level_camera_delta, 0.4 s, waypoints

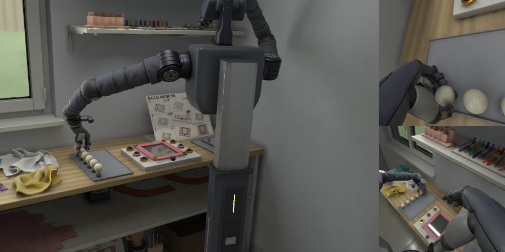R 102 45 1817, -26 87 -42, -85 0 52, 96, tips 15 -12 123, 21 106 124, 4 106 125, -13 107 122, -28 104 102. L -514 686 1800, -8 97 -23, -33 -24 -91, 37, tips 15 -20 124, 24 -73 125, 7 -72 125, -10 -40 66, -21 -39 60. Base. Camera 1503, 1 28 96, 100 -5 0

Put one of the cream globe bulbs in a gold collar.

R500500500500501500500t500500500 L500489500500500500479t501481495i499510498m499510497r500500498l500499498 B500500500
